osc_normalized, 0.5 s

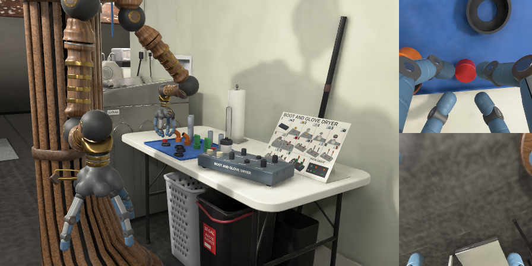R 301 -599 92, 0 0 -100, 42 91 0, 195, tips 0 -110 179, 109 0 179, 0 109 179, -109 0 179. L 89 782 61, 0 0 -100, -11 -99 0, 43, tips 0 32 179, 32 0 179, 0 -31 179, -32 0 179. Base. Camera 720 -1440 547, -17 96 -20, 98 18 2

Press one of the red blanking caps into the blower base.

[0.000, 0.000, 0.000, 0.000, 0.000, 0.000, -1.00, 0.000, 0.000, 0.000, 0.000, 0.000, 0.000, 0.000, 0.000, 0.000, 0.000, 0.000, 0.000, 0.000, -0.001, -0.198, 0.000, 0.000, 0.000, 0.56, 0.000, 0.000, 0.000, 0.000, 0.000, 0.000, 0.000, 0.000, 0.000, 0.000, 0.000, 0.000, 0.000, 0.000, 0.000]
